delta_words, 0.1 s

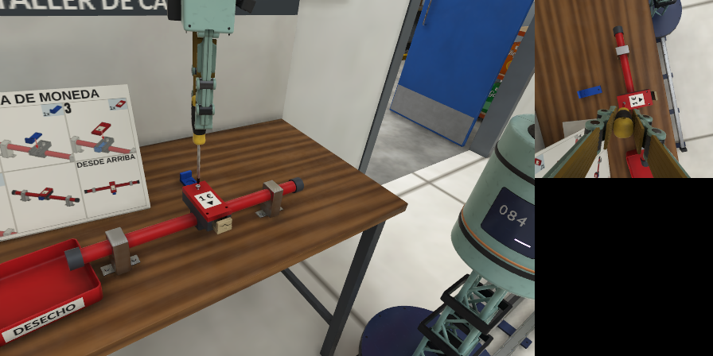R -92 305 667, 0 100 0, 27 0 -96, 32. Base. Camera 1420, 7 55 83, 99 -12 0

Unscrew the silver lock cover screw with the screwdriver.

R right 1 up 1 near 2 cw 20 close 32
